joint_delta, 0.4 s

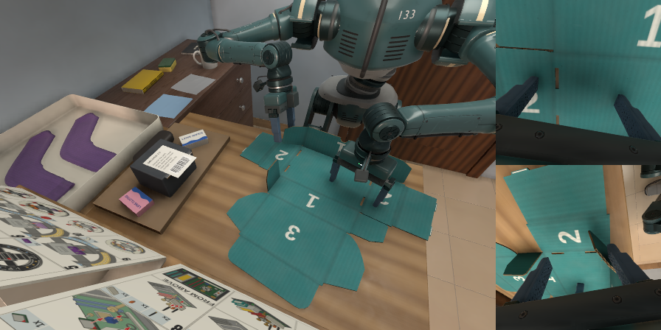R joints 70 58 -68 131 -104 82 -13, 390 -163 69, 26 24 -94, -96 16 -22, 80. L joints 84 22 -90 88 -96 88 -133, 481 57 15, 1 0 -100, -34 -94 0, 110. Torso joints 360. Base. Camera 934 -7 526, -61 -32 -73, -41 91 -5

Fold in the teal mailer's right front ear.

R540381478404517511527499 L489491480491481496500501 T497 B500500500
